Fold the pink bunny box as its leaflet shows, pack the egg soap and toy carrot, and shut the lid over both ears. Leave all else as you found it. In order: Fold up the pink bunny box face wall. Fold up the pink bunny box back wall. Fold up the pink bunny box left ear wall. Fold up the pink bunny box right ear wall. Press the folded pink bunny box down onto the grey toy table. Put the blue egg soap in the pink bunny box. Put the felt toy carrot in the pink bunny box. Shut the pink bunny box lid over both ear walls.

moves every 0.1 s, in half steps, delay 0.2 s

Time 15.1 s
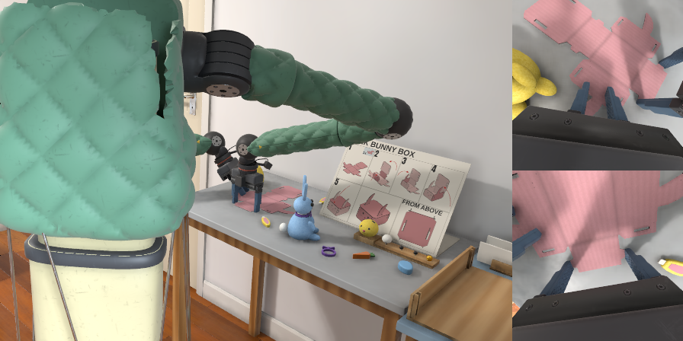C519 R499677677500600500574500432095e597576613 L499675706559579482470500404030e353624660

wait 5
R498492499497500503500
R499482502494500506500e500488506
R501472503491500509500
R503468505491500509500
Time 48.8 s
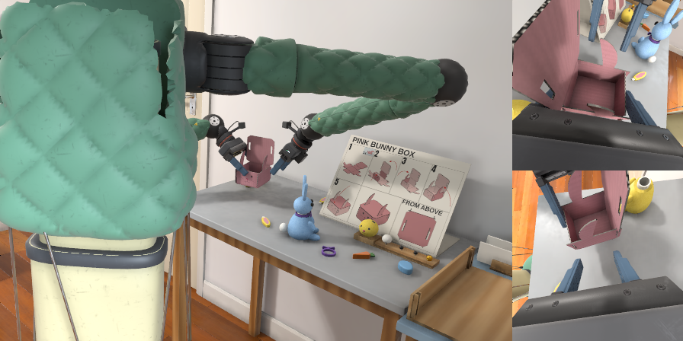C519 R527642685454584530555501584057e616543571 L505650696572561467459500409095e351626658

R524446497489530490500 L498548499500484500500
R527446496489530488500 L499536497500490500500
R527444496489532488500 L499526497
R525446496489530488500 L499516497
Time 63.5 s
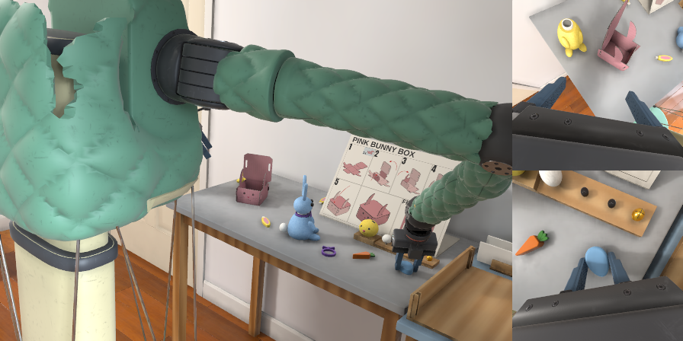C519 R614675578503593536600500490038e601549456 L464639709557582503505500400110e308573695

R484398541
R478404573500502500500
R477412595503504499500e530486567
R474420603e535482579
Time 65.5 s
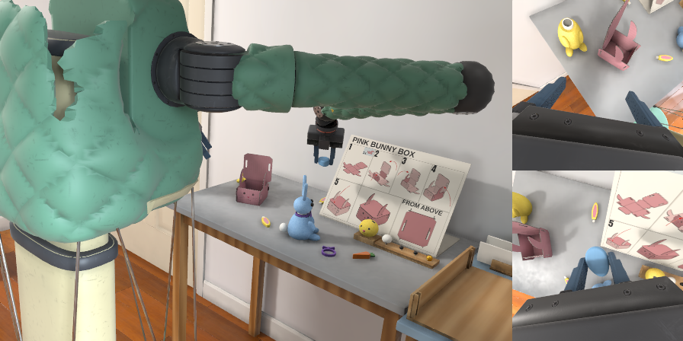C519 R556627665509592538598499478038e610541541 L464639709557582503505500400110e308573695

R388536551502504501500e459542617
R388544538502504501500e456548606
R387552528503504499500e452556600
R385556523503504499500e447562596
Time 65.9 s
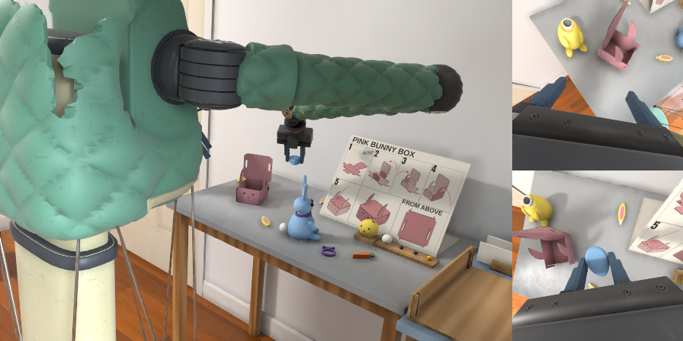C519 R533634678510591539597500475038e602549564 L464639709557582503505500400110e308573695

R389558518e446562587
R398554514502502501500e444560578
R413544513502504501500e448552567
R446526509
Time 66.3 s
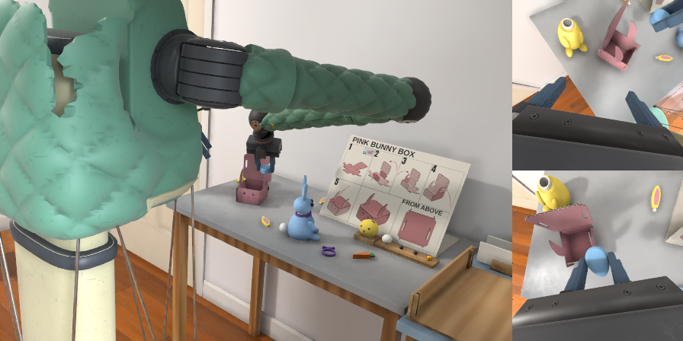C519 R509647683512591540596500473038e592561582 L464639709557582503505500400110e308573695

hold
hold
R502496494
R499496496
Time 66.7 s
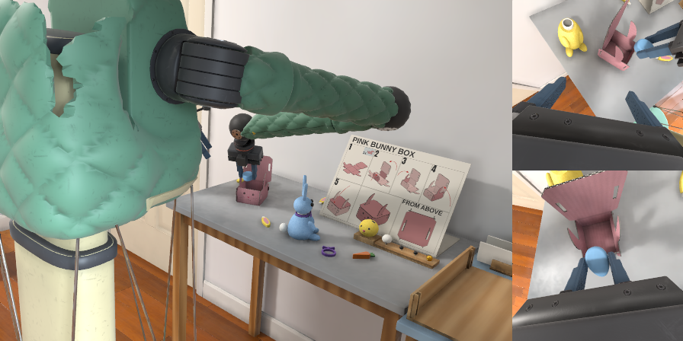C519 R500652685512591540596500471038e588565586 L464639709557582503505500400110e308573695

hold
hold
R499496496
hold
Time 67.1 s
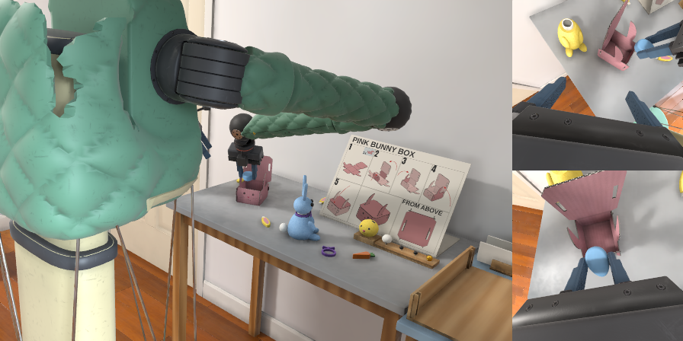C519 R500651684512591540596500471038e587565587 L464639709557582503505500400110e308573695

hold
hold
hold
R509514518
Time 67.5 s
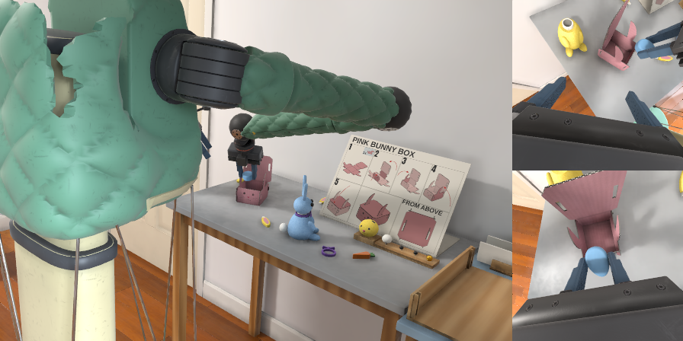C519 R500651684512591540596500471038e588565586 L464639709557582503505500400110e308573695

R517534537
R521556545e476534521
R518568540e474538521
R513568525503500499500e475540517
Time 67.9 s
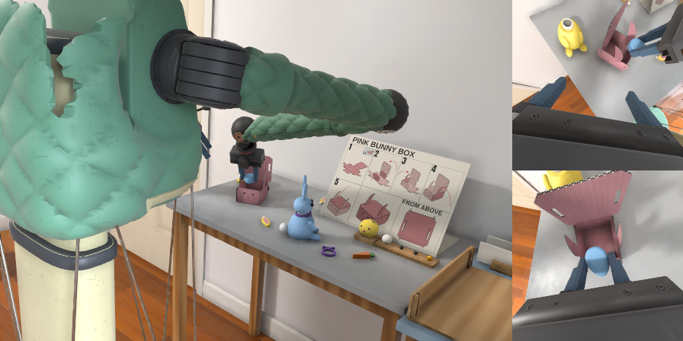C519 R502658691512591540596500471038e585568588 L464639709557582503505500400110e308573695

R506560513e480540510
R503544503e485532506
R501530498e487524506
R499518496
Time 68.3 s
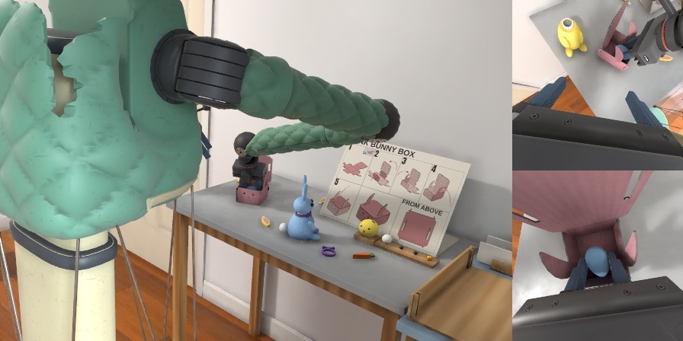C519 R504671695512591540596500471038e582575590 L464639709557582503505500400110e308573695

R501512498
R503506499
hold
hold
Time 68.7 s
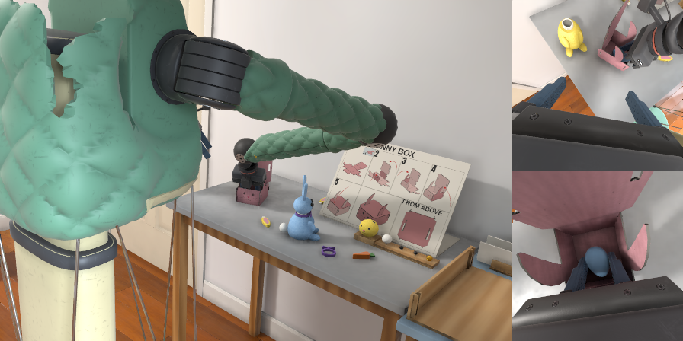C519 R504675695512591541596500471038e581577590 L464639709557582503505500400110e308573695

R499498497500500500508
hold
hold
hold
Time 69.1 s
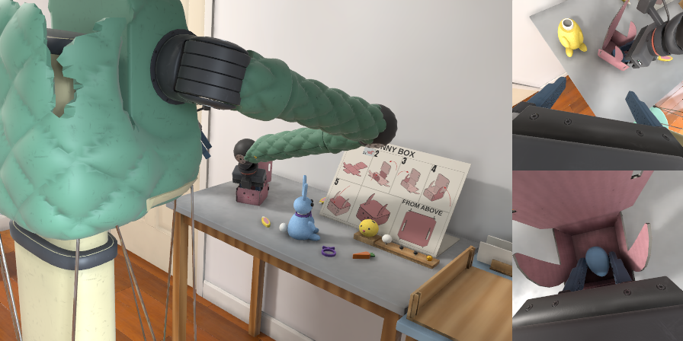C519 R504675695512591541596500471046e581577590 L464639709557582503505500400110e308573695

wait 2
R500466494
R499434489
R496410480e518452497
R493406470e518448496
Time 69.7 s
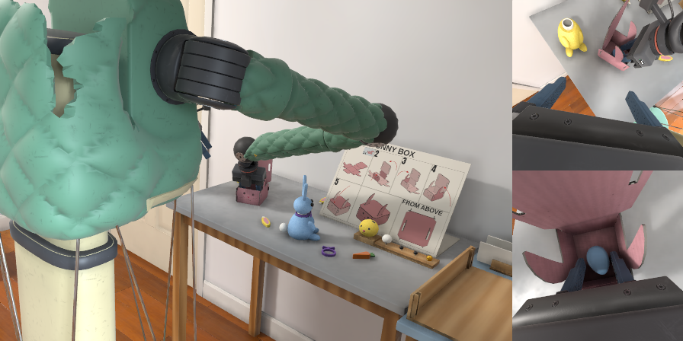C519 R504669694513591541596500471046e583574589 L464639709557582503505500400110e308573695

R503398461500504500500e527444484
R521394456499508502500e533444471
R552396465499512502500e539442458
R580398474497518501500e539440454
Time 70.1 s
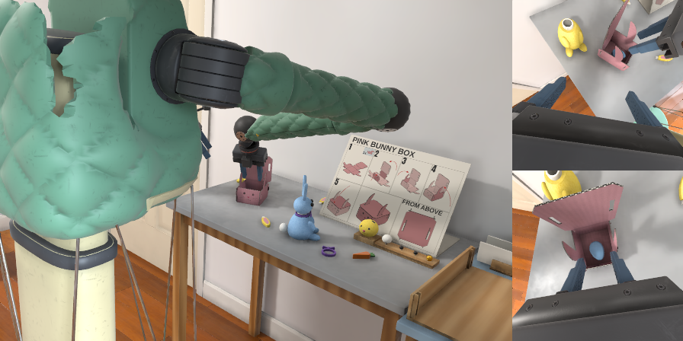C519 R505649687513590541595500469046e589562585 L464639709557582503505500400110e308573695

R594400479497522501500e538438449
R593402480497522501500
R595406475499522502500
R600410466500522500500e532454435
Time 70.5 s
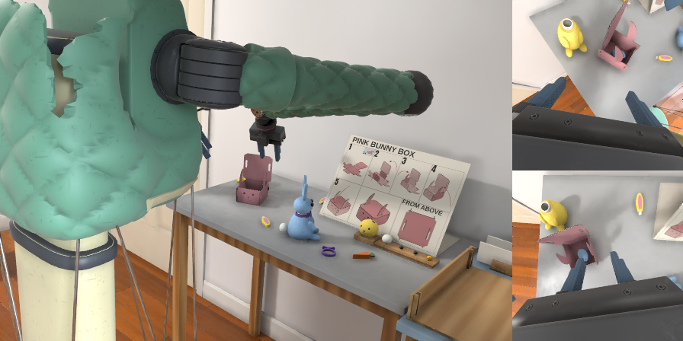C519 R525626682518591537589501454046e598549573 L464639709557582503505500400110e308573695

R603426450498522499500e534458425
R606436436497524501500e532464416
R603456419497526501500e534478404
R597470410499524502500e528488398
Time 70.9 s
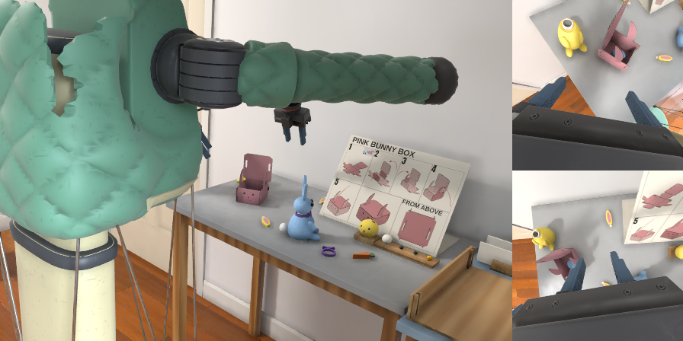C519 R544613674523592533581501442046e606540555 L464639709557582503505500400110e308573695

R593486405499522502500e526498391
R593494398498522499500e520500391
R589506393498522499500e516506389
R580516392497522501500e511510392
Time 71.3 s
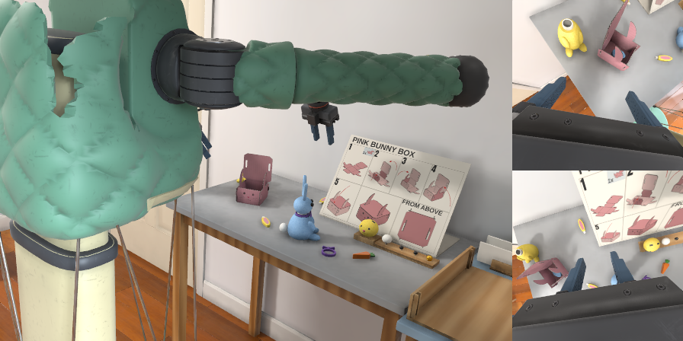C519 R566609652528592528569501428046e612538531 L464639709557582503505500400110e308573695

R573532389497524501500e506514392
R561552387497524501500e499524401
R545568391499524502500e496534410 Le509508503
R529580396499524502500e492538423
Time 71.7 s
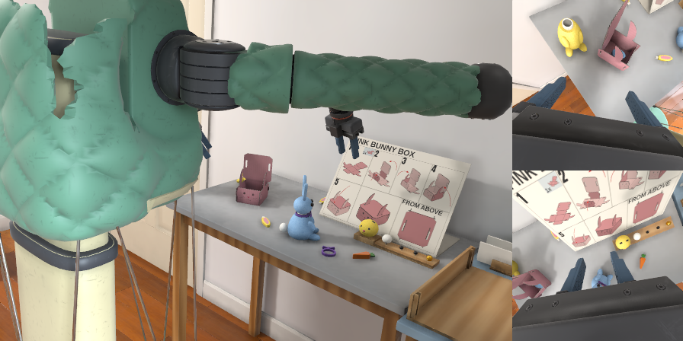C519 R579616633530593523558501418046e614540507 L464639709557582503505500400110e308574695

R516594402497522501500e492538442
R508600406498522499500
R503602408498522499500
R503598410499522502500
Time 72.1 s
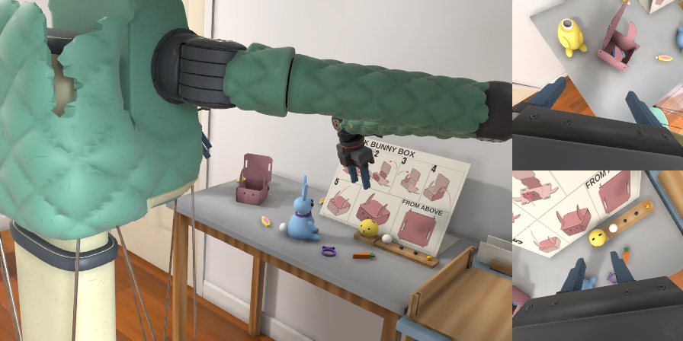C519 R584635612533593517544501410046e612548491 L464639709557582503505500400110e308574695

R503592417499520502500e488532460
R503578429499516502500e491522472
R500548456500510500500
hold
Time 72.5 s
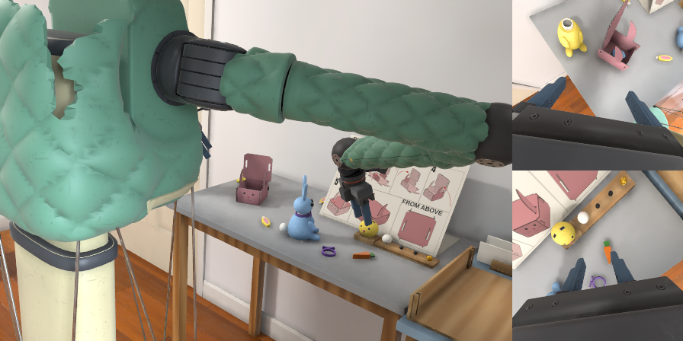C519 R585655594534593511530501405046e609554481 L464639709557582503505501400110e308573695

R499498497
hold
R499502497
R501528496498502499500
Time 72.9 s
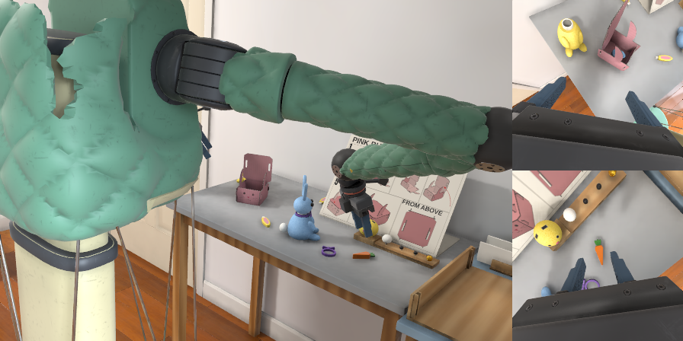C519 R585656594534593511529501404046e609555479 L464639709557582503505500400110e308573695

R506554496
R506568496500504500500
R506566496500504500500e502528526
R507550498e504516527
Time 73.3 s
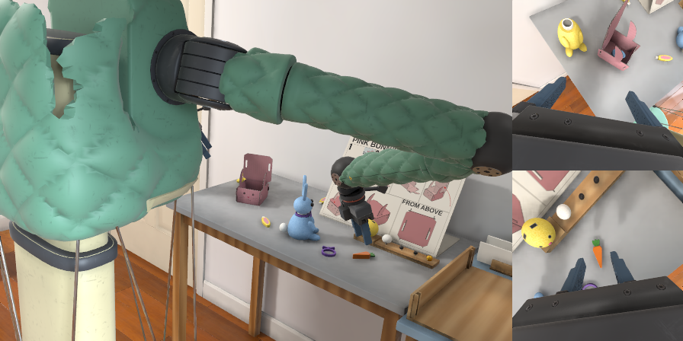C519 R586668593534593509527500404046e609560482 L464639709557582503505500400110e308573695

R509534499500500500497e502512520
R506518500
R504512499
R503506499500500500497
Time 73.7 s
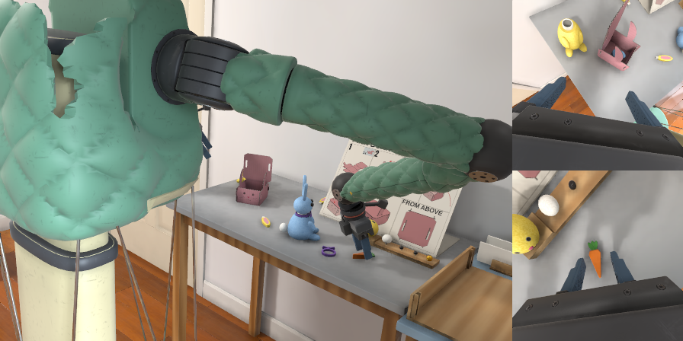C519 R587674593534593509526499404043e609562485 L464639709557582503505500400110e308573695

R501504498
R501502498500500500497
hold
R498498499500500500497
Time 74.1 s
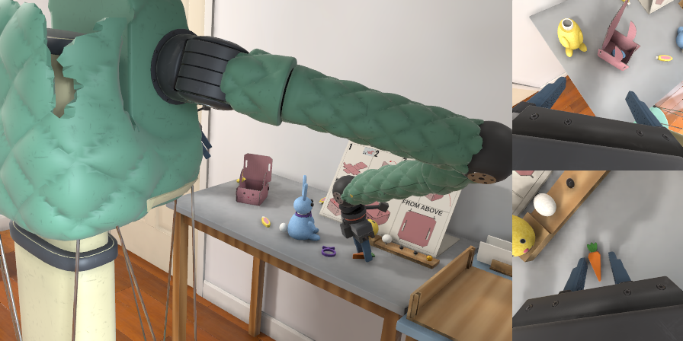C519 R588676593534593509526499404037e609563485 L464639709557582503505500400110e308573695

hold
R499496497500500500497
hold
R501498498500500500497
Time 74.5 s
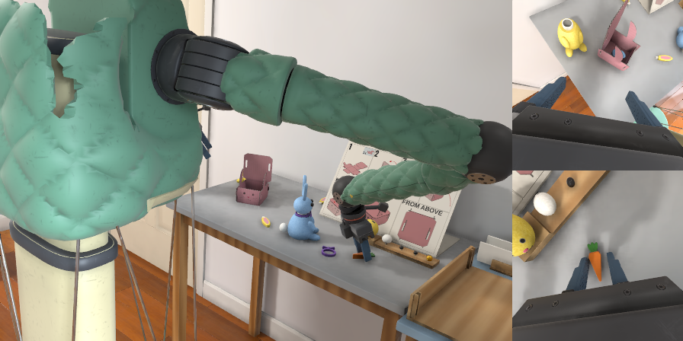C519 R588676593534594509526499404031e609563486 L464639709557582503505500400110e308573695

hold
R501498498500500500497
hold
R499498497500500500497
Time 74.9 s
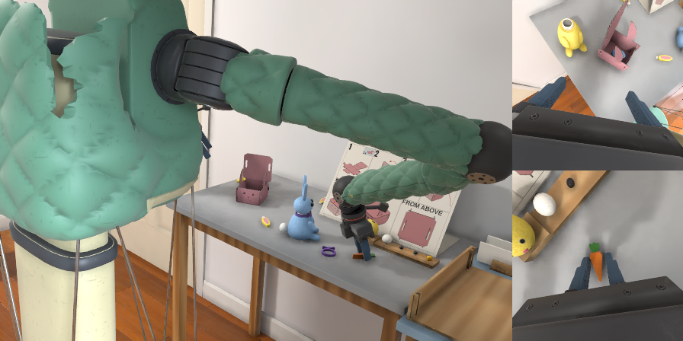C519 R588676593534594508526499404025e609563485 L464639709557582503505500400110e308573695

hold
R498498499502500501497
hold
R501498498500500500497
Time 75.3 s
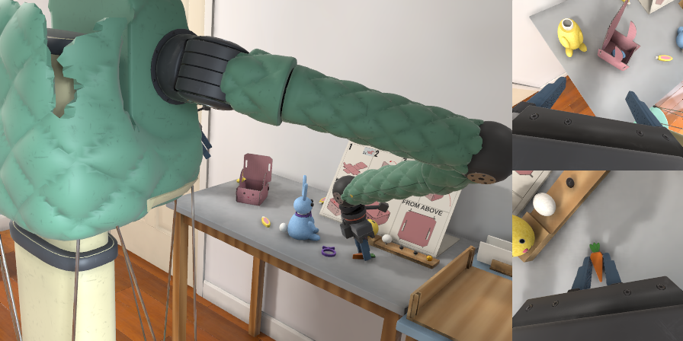C519 R588676593534594509526499404021e609563485 L464639709557582503505500400110e308573695

R501498498500500500497
R499498497500500500497
R499496497
R496470499500500500497
R494436500
R492408516500496500500e506466502
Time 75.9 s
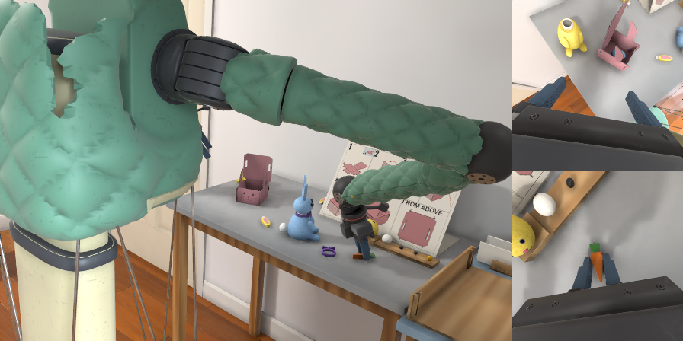C519 R588675593534594509526499404021e609563485 L464639709557582503505500400110e308573695

R493396540501490498500e510462520
R492400569501484498500e515466545
R491406590500478500500e516468565
R492412599500476500500
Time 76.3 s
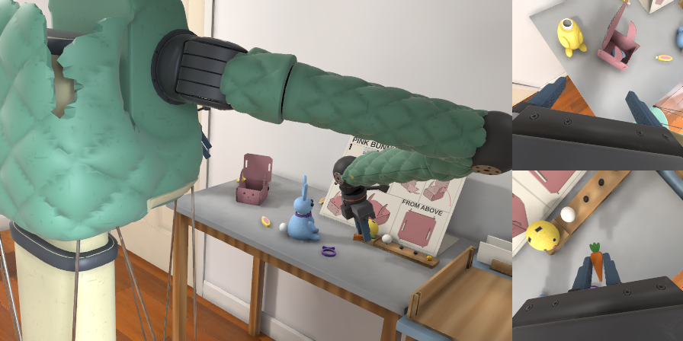C519 R586654601534593512533500406021e610555486 L464639709557582503505501400110e308573695

R491414602500476500500
R480422603500476500500
R468428607503474499500e509472600
R454442607503474499500
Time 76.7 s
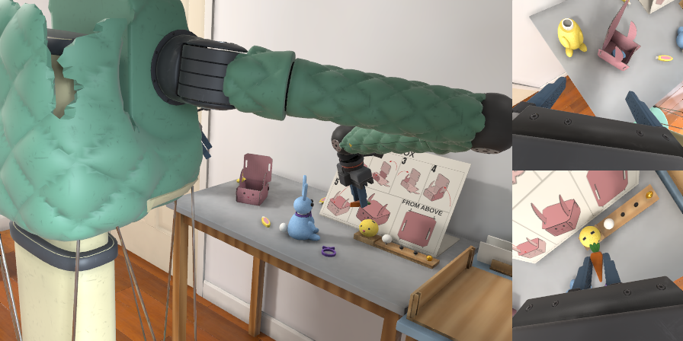C519 R584637623531593517549499413021e613549502 L464639709557582503505500400110e308573695

R442452609503474499500
R430468607502474501500e493494622
R421482604502474501500e488496623
R414490600502476501500e481504626
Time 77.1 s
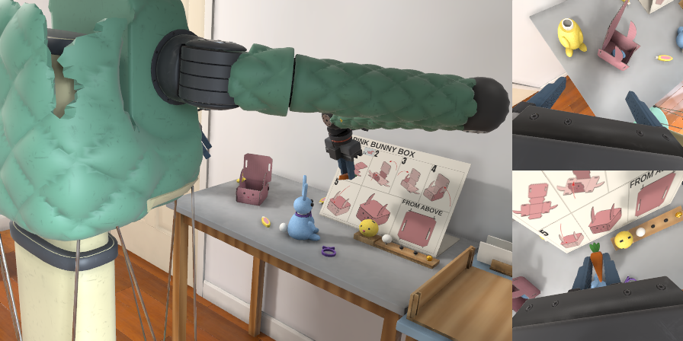C519 R574628643529593523562500422021e613546523 L464639709557582503505500400110e308573695

R412496593503476499500e477510619
R404502590503474499500e470514621
R402510585503474499500e465520617
R397520575502476501500e461524611
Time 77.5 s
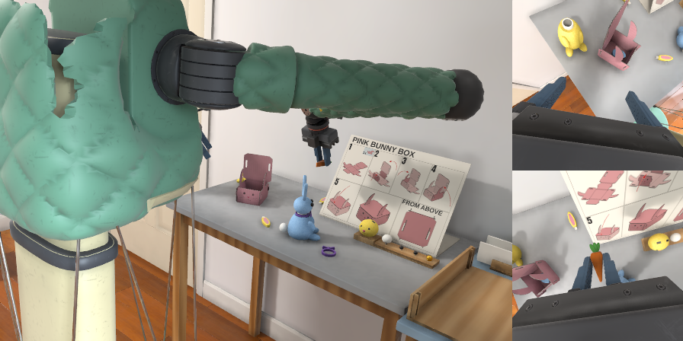C519 R553628666524593529577500436021e608546548 L464639709557582503505500400110e308574695

R391534563500474500500e459532604
R387544549500474500500e455540597
R389554537503476499500e454546586
R389558524503476499500e452548579
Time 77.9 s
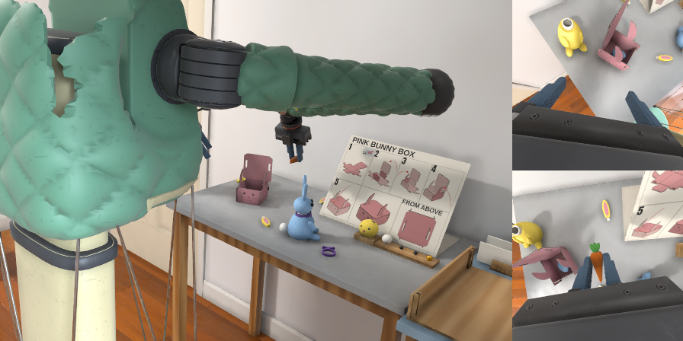C519 R531635680519593532587500451021e600552569 L464639709557582503505500400110e308573695

R389564516502476501500e452548573
R397562512502478501500
R414552511502482501500
R446532505502488501500
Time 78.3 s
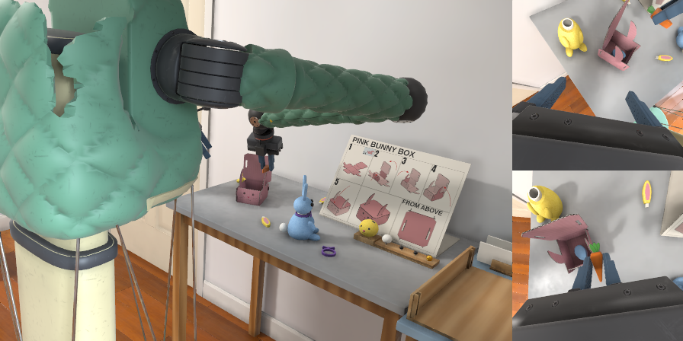C519 R511646684514592536593500464021e591561583 L464639709557582503505500400110e308573695

R477510499
hold
hold
hold
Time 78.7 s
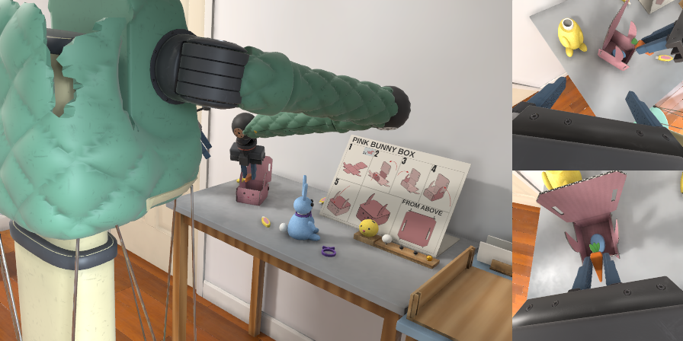C519 R501652686511592537596500471021e587564587 L464639709557582503505500400110e308573695

hold
R505510516500498500500
R512524534
R516538546e477520526
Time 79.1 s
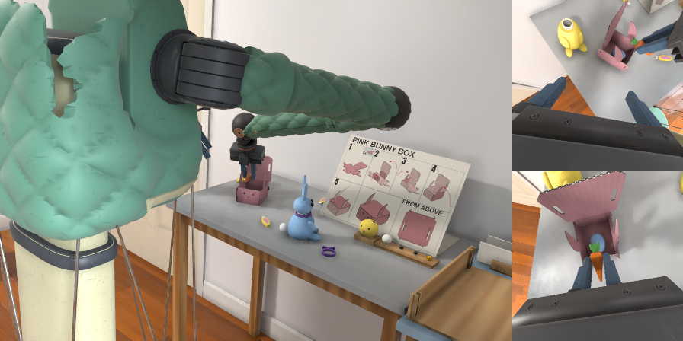C519 R501652686511592537596500471021e587565587 L464639709557582503505500400110e308573695

R516544546e474524527
R513546532e476528521
R506542513
R502534501
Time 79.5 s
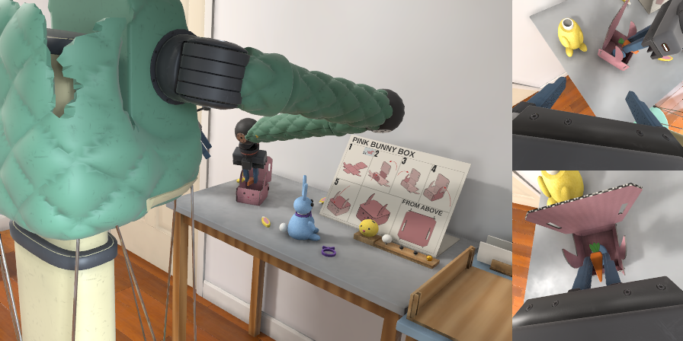C519 R504662696511592537596500472021e583569591 L464639709557582503505500400110e308574695

R499526496
R499518496
R501510498
R501508498
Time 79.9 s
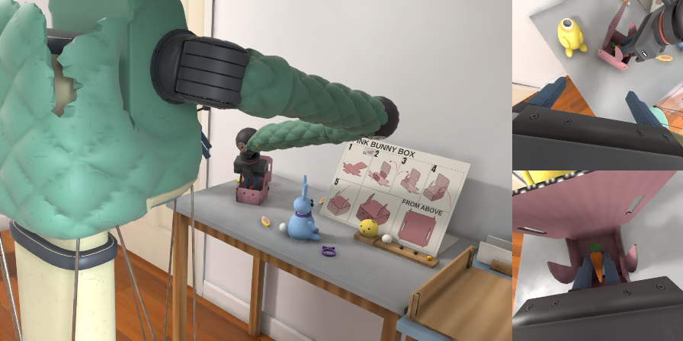C519 R505668696511592537596500472021e582573591 L464639709557582503505500400110e308573695

R501504498
hold
R499498497500500500513
hold
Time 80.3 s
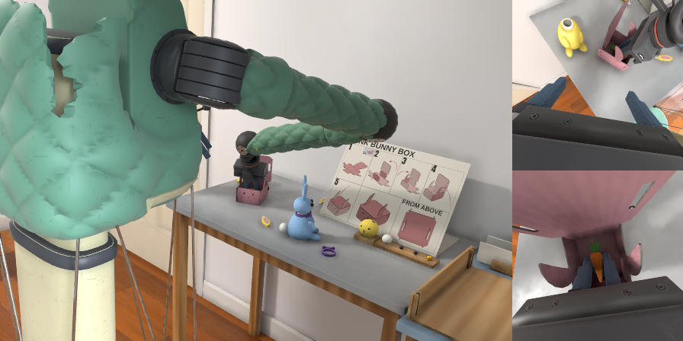C519 R505670697511592537596500472021e581574591 L464639709557582503505500400110e308573695

hold
hold
R501490496
R501466496
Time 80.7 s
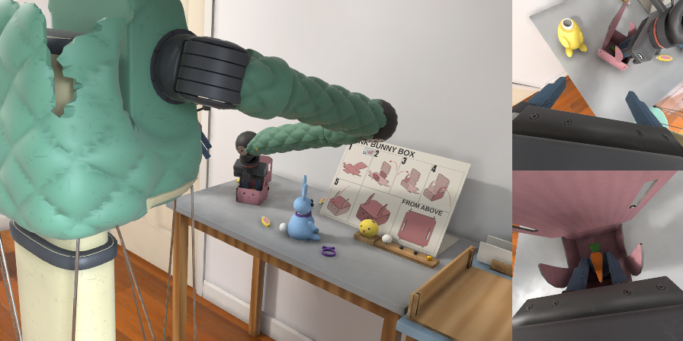C519 R505670697511592537596500472034e581574591 L464639709557582503505500400110e308573695

R501436498497500501500e506462508
R501412498491500503500e503444518
R500398500484500505500e502436520
R500394500477500507500
